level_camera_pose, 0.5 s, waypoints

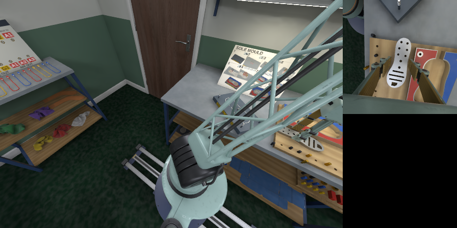R 682 536 313, 0 100 0, 57 0 82, 68. Base. Camera 595, 0 77 63, 100 0 0
R671634328500600500557500582068 B500500500

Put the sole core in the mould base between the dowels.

R670637328
